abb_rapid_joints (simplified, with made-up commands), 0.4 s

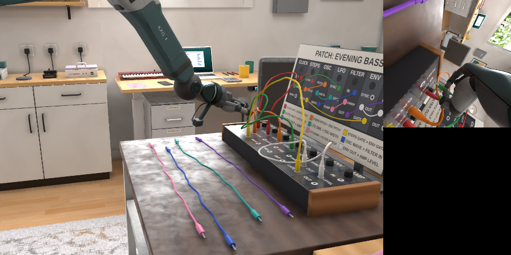R joints 4 68 78 -36 -79, 824 -80 912, 67 -64 -38, 66 74 -7, 0, tips 18 37 106, 19 55 109, 7 45 63. Torso joints 705. Camera -10 -821 1188, 61 75 -28, 77 -63 -1
MoveAbsJ [3.7,68.0,78.4,-36.2,-79.5], v10, fine, tool0;
g_MoveTo 0.0;
Set_thumb [17.6,36.6,106.3];
Set_index [19.5,55.2,108.9];
Set_middle [6.5,45.1,62.9];
Set_torso [705.0];

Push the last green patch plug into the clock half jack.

MoveAbsJ [3.4,69.4,79.0,-41.8,-82.4], v60, fine, tool0;
Set_thumb [18.8,47.6,100.4];
Set_index [21.0,43.4,101.0];
Set_middle [6.6,44.4,62.6];
